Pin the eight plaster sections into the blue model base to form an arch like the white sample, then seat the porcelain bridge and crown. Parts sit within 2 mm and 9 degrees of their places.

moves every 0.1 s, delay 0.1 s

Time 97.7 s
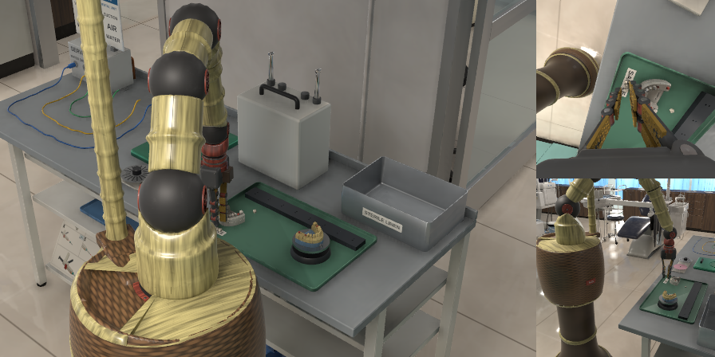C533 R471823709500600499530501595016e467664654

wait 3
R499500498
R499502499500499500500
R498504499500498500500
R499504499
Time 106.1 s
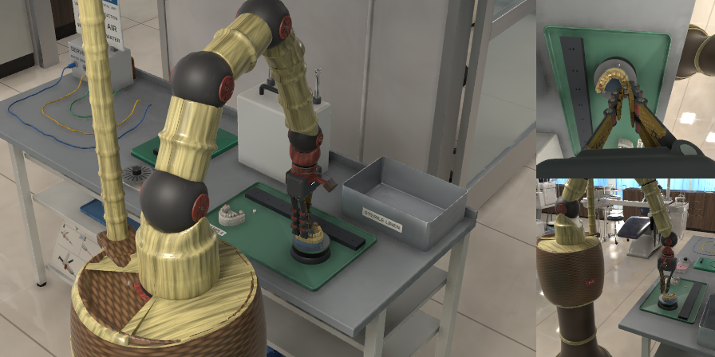C533 R529813681500600500442500418010e503653635

hold
hold
R500498499
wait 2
R500496499
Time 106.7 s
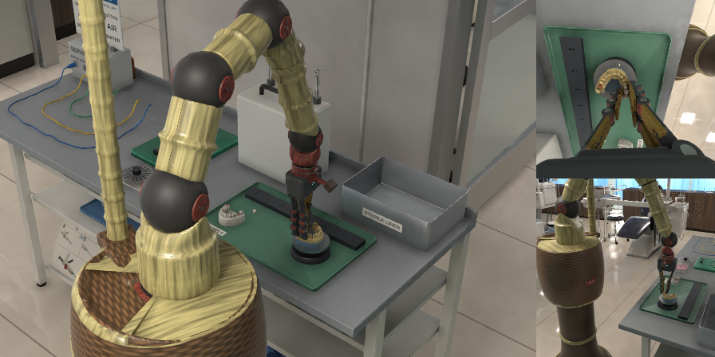C533 R529813681500600500442500418015e503653635

R500493499500500500504
R499489499
R498486500
R495488505500498500500
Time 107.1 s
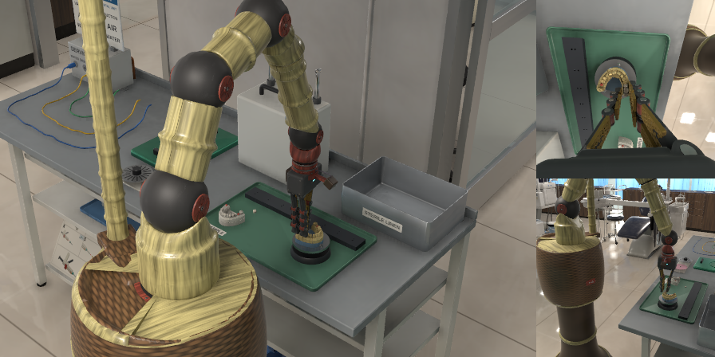C533 R529810682500600500442500418015e502652635

R491492511500495500500
R483496524500490500500
R475498537500486500500
R468499545500483500500
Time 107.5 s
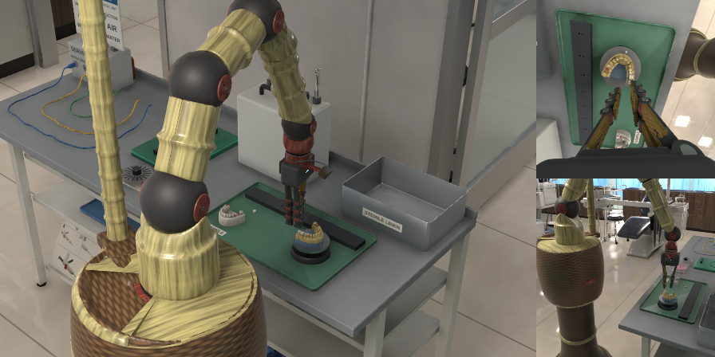C533 R524808689500600500451500413019e499651636

R465498549501481500500
R465498550501480501500
R466500549501480501500
R468507545501482501500
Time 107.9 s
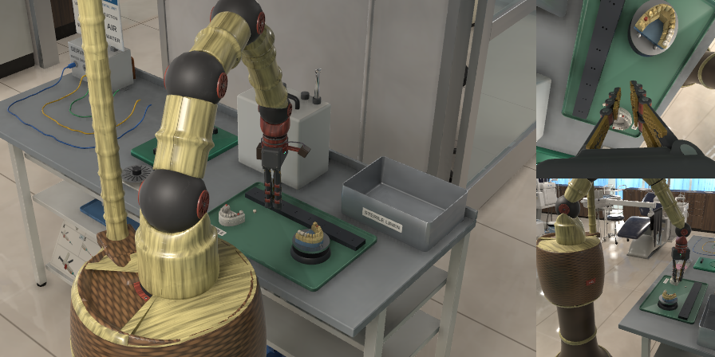C533 R509808711500600499477499403019e490656646

R471515540501484500500
R477523532501487500500
R482527524501490501500
R489524515501494501500
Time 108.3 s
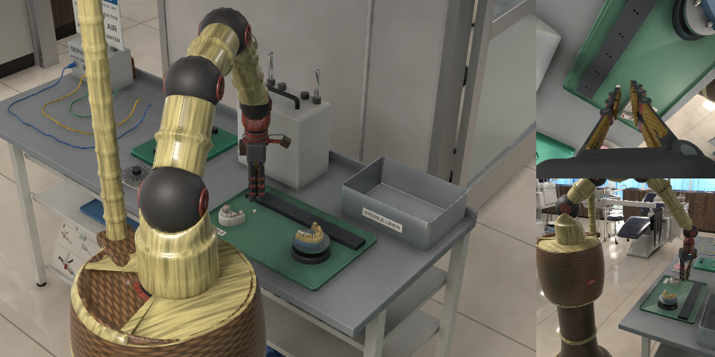C533 R498816727501600499499499400019e482668657

R494518507502497500500
R498510502502499500500
R499504499
hold
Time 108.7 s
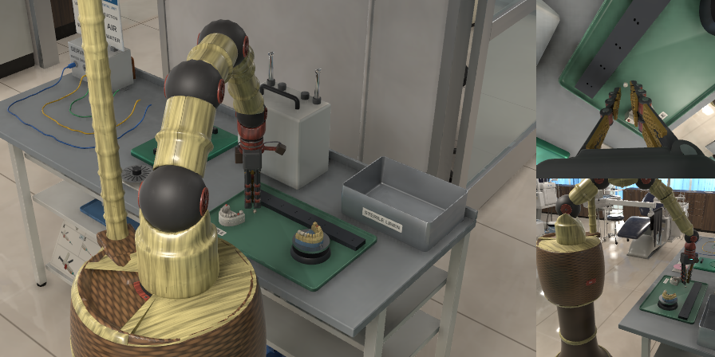C533 R495823731500600500504500400019e481676661

hold
hold
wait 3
R500499499
R500502499500501500500
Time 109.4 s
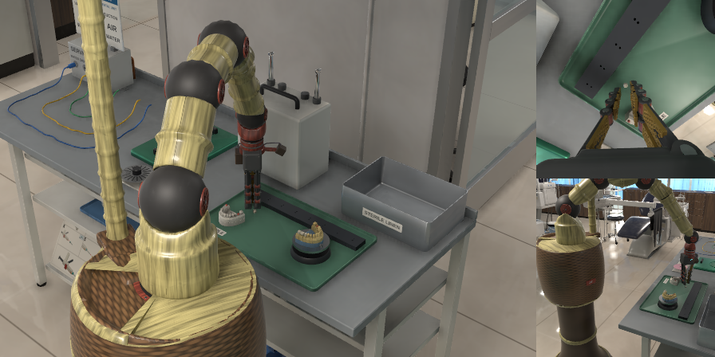C533 R495824731500600500503500400019e481677661

R500504498500502500500
R500504498
R500503499500501500500
R499503499
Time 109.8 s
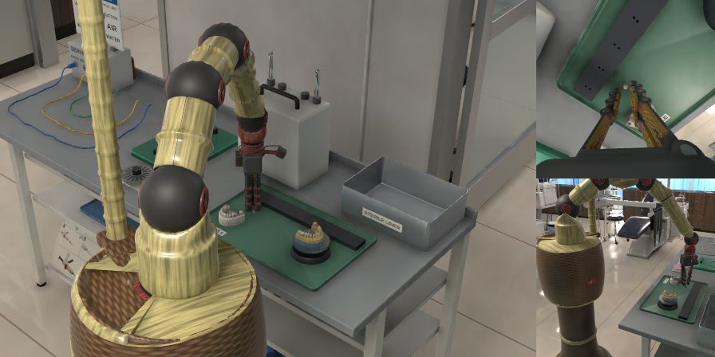C533 R496826731500600500501500400019e481678661

R499504498
R500504498
R500503498
R500502499
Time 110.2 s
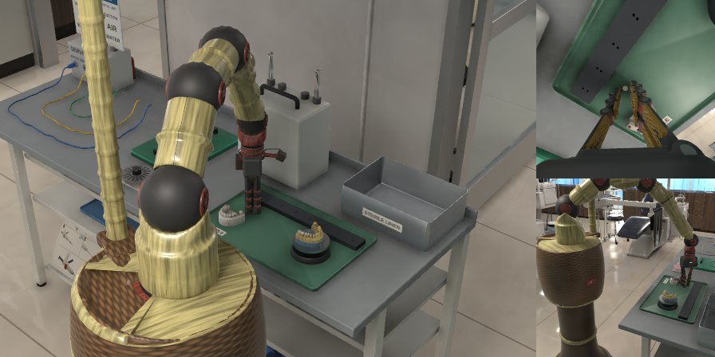C533 R496829731500600500501500400019e481680662

R499502499
R499502499
R500498498
hold
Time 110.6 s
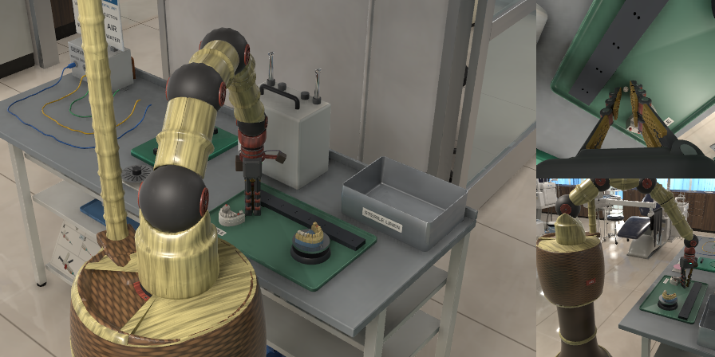C533 R496830731500600500501500400019e482682662

hold
R499498499
hold
hold
R500498499500500500489
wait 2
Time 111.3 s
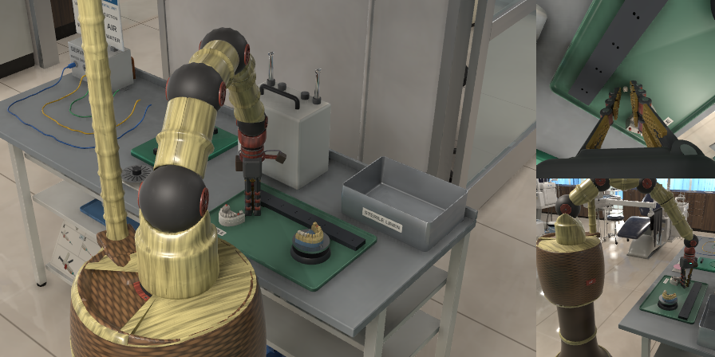C533 R496830731500600500501500400019e482681662

hold
hold
hold
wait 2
R499495499
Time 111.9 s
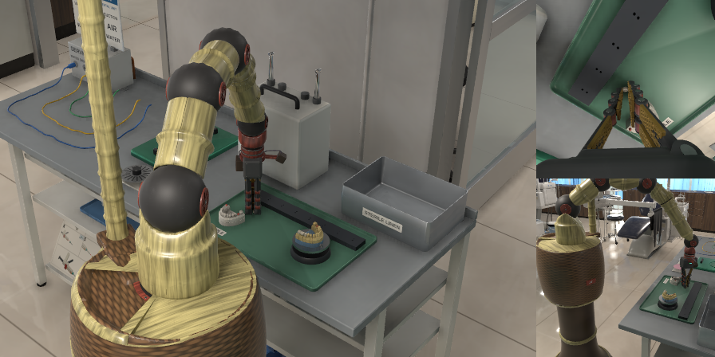C533 R496830731500600500501500400010e482682662

R499491498
R500481498501501500500
R501470497501504500500
R504461495500512500500
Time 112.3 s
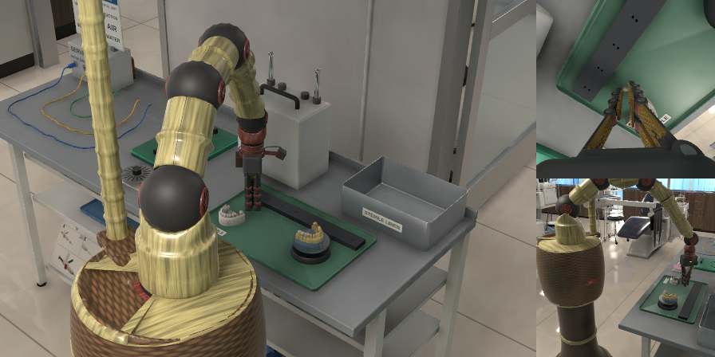C533 R496825731500600501500501400010e481678661

R508459491499523500500
R513466486499535500500
R516475483500545500500
R517486481499551500500
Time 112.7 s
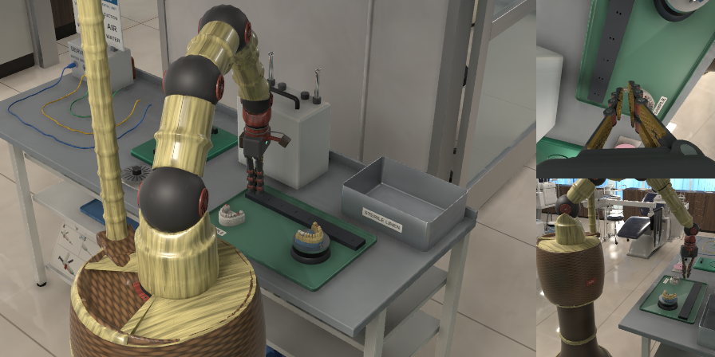C533 R500810727500600501461501408010e483666656

R518493481499554500500
R519498481499554500500
R519498481500554499500
R519497480500554499500
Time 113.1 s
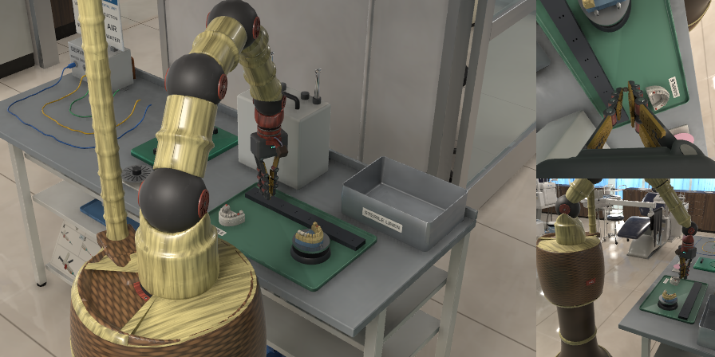C533 R508808719500600500407500463010e487661651

R518498479499554500500
R518498480499554500500
R518498481500554499500
R518498481500554499500
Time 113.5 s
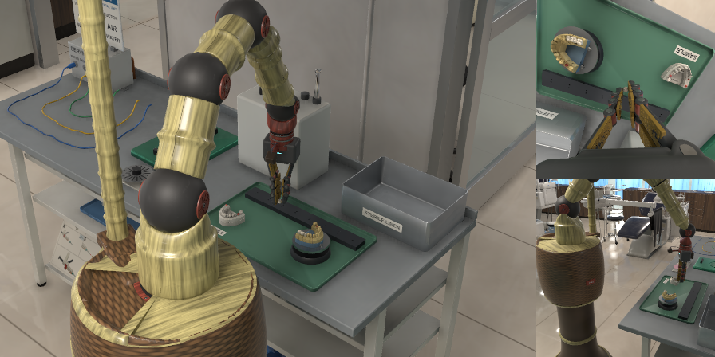C533 R516808711500600500408500540010e492659648

R518498480500554500500
R519498480500554500500
R519498480499554499500
R518498480499553499500
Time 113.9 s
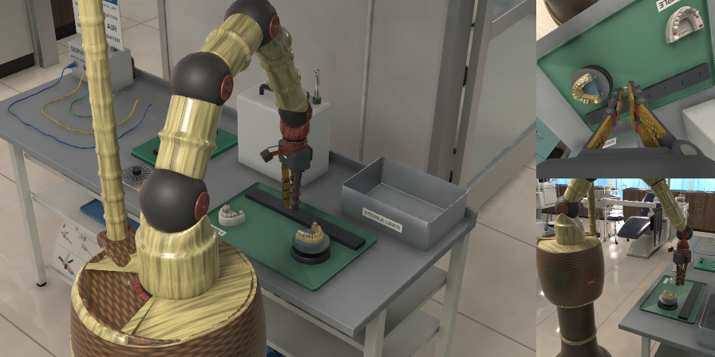C533 R524808704500600500465499594010e497657644

R518498481500554499500
R518498481500554500500
R518498481500553500500
R516499482500549499500
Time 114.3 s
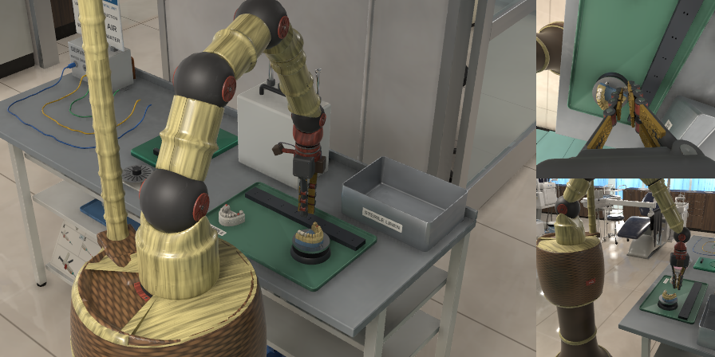C533 R532808696500600500542500591010e502655640

R515498484500544499500
R512498486500536500500
R509499489500528500500
R505501492499519500500
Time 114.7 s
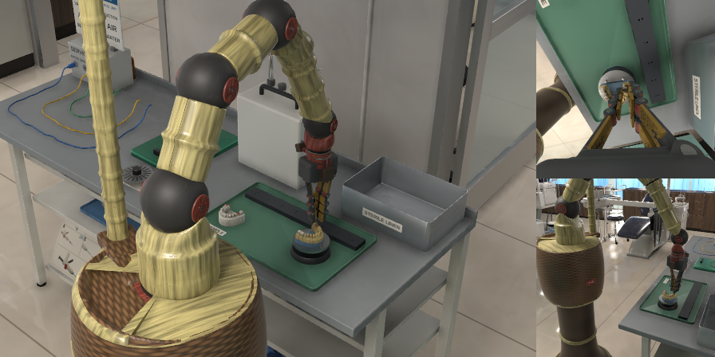C533 R539808690500600501586500551010e506654636

R503501496499511499500
R502501498500505499500
hold
hold
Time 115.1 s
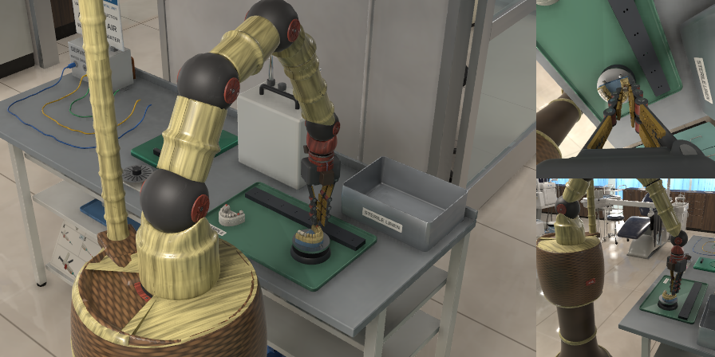C533 R540809689500600500593500538010e507655636

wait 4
R499499499
R499500498500501500500
R499501498
R500502498
